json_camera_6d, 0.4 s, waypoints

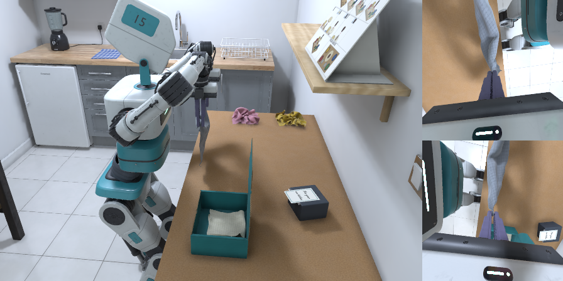R -42 -71 1385, 0 88 47, 100 3 -6, 7. L -25 -174 1615, 0 88 47, -99 -5 9, 2. Base. Camera 1673, 0 -88 -47
{"right": {"position": [-0.042, -0.071, 1.385], "rotation": [0.064, -0.468, 0.881, 0.998, 0.029, -0.057], "gripper": 0.007}, "left": {"position": [-0.025, -0.174, 1.615], "rotation": [-0.105, 0.466, -0.879, -0.994, -0.053, 0.091], "gripper": 0.002}, "base": [0.000, 0.000, 0.000]}

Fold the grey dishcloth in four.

{"right": {"position": [-0.058, -0.097, 1.372], "rotation": [0.091, -0.464, 0.881, 0.996, 0.045, -0.079], "gripper": 0.004}, "left": {"position": [-0.034, -0.199, 1.604], "rotation": [-0.097, 0.466, -0.879, -0.995, -0.049, 0.084], "gripper": 0.000}, "base": [0.000, 0.000, 0.000]}
